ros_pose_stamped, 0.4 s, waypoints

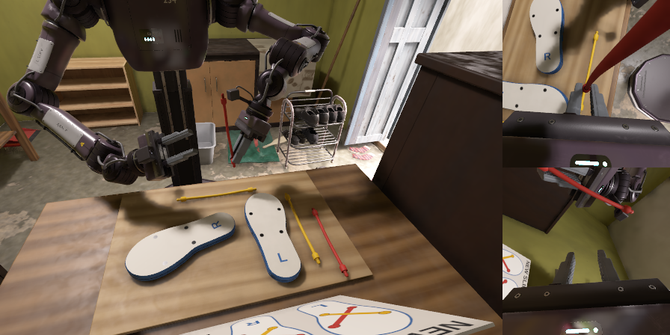R 529 22 204, 30 84 46, -75 -9 66, 36. L 498 139 121, 22 -51 -83, -98 -8 -21, 12. Camera 1031 9 511, -75 25 -61, 29 96 3
right_pose: {position: {x: 0.5286, y: 0.0219, z: 0.2035}, orientation: {x: -0.102, y: 0.511, z: 0.730, w: 0.442}}
right_gripper: {position: 0.0359}
left_pose: {position: {x: 0.4982, y: 0.1394, z: 0.1214}, orientation: {x: 0.683, y: -0.670, z: 0.269, w: 0.112}}
left_gripper: {position: 0.0125}

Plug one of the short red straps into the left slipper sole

right_pose: {position: {x: 0.5310, y: 0.0286, z: 0.2031}, orientation: {x: -0.125, y: 0.484, z: 0.733, w: 0.463}}
left_pose: {position: {x: 0.4873, y: 0.1066, z: 0.1185}, orientation: {x: 0.756, y: -0.587, z: 0.217, w: 0.191}}
left_gripper: {position: 0.0000}
